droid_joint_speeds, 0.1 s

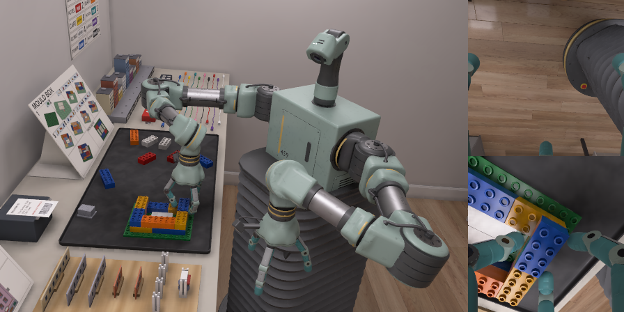R joints 91 39 -94 130 -127 107 91, 375 -151 54, 2 -2 -100, -83 56 -3, 52, tips 0 -35 146, 29 17 146, -29 17 146. L joints 92 58 -77 130 -124 125 -61, 372 257 133, 0 0 -100, 0 -100 0, 142, tips 0 82 147, 71 -41 147, -71 -41 147. Torso joints 259. Base. Camera 926 828 843, -52 -71 -48, -83 55 8

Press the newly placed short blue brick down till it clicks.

[0.06, 0.01, 0.04, 0.01, 0.06, 0.04, -0.02, 0.63, 0.000, 0.000, 0.000, 0.000, 0.000, 0.000, 0.000, 0.000, 0.000, 0.00, 0.00, 0.00, 0.00, 0.00, 0.00, 0.00, 0.00, 0.000, 0.000, 0.000, 0.000, 0.000, 0.000, 0.000, 0.000, 0.000, 0.000, 0.000, 0.000, 0.00]
